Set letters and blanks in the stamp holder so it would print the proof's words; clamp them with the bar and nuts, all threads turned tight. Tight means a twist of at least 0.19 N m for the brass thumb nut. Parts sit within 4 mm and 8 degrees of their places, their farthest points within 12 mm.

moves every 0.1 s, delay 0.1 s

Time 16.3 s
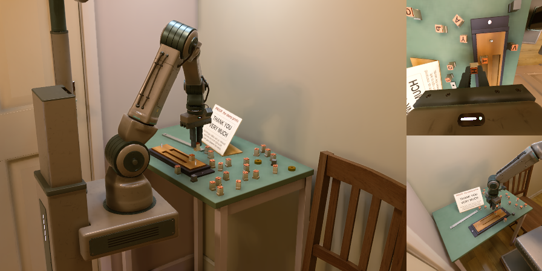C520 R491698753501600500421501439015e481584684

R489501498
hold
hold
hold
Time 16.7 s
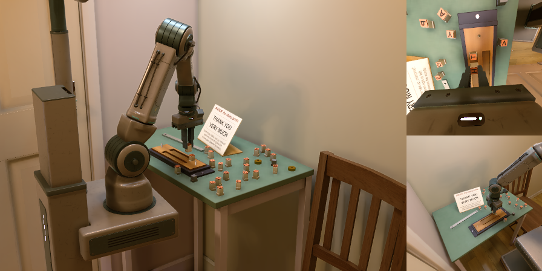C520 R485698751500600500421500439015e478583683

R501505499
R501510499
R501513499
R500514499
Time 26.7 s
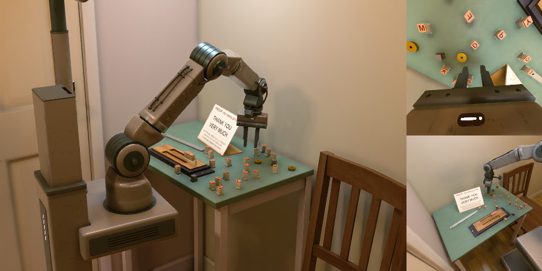C520 R546701760495600501402495521028e504603692

R516505531501514500500
R505504525501511501500
R499502516501506501500
hold
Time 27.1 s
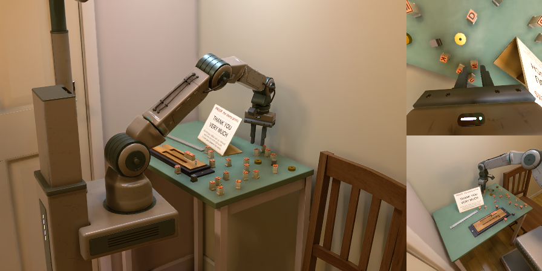C520 R552703772493600503408493539028e508614702

hold
R500500499500500499500
R500500500
R500499500500500500500
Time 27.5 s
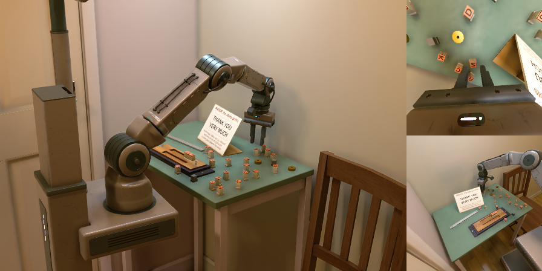C520 R552703772494600503409493540028e507615703

R500499500
R500500500
R500503500
R500509499
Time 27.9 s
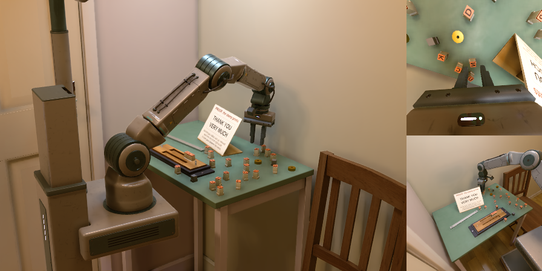C520 R552703772494600503409493540028e507615703

R501514498
R501516499
R500514499
R500511500
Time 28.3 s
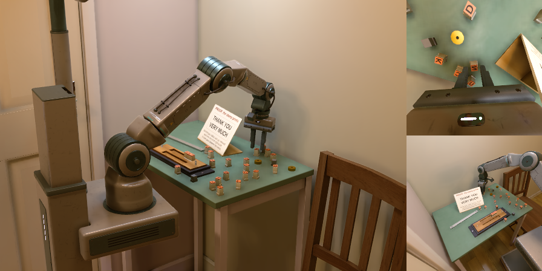C520 R552709772494600503409493540028e508617703

R500507500
hold
hold
hold
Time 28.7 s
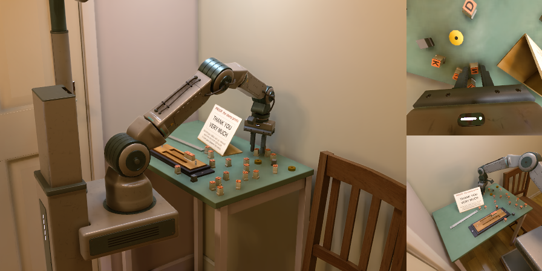C520 R552712772494600503409493540028e509618704

hold
R500500500500500500484
hold
hold
hold
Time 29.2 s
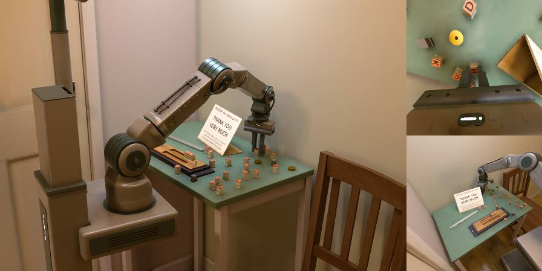C520 R552712772494600503409493540015e509618704

R500499500
R500492500
R500483500
R500476499
R499474498500499499500
